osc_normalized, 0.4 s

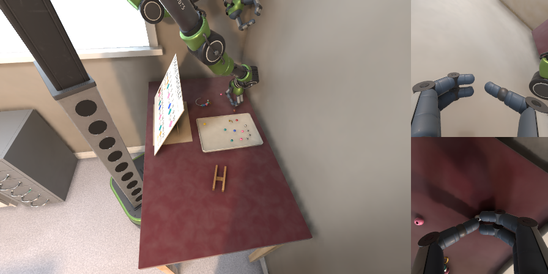R 564 -186 2, 0 3 -100, 2 -100 -3, 0, tips 0 -9 129, 12 9 131, -12 6 130. L 614 -195 443, 10 -99 -12, -44 7 -90, 16, tips 0 17 129, 12 -16 130, -12 -16 130. Base. Camera -137 -724 732, 43 47 -77, 76 -65 2

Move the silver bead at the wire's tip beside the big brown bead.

[0.000, 0.000, 0.000, 0.000, 0.000, 0.000, 0.87, 0.000, -0.040, 0.004, 0.000, 0.049, 0.011, 0.000, 0.028, 0.002, 0.000, 0.000, 0.000, 0.000, 0.000, 0.000, 0.75, 0.000, 0.000, 0.000, 0.000, 0.000, 0.000, 0.000, 0.000, 0.000, 0.000, 0.000, 0.000]
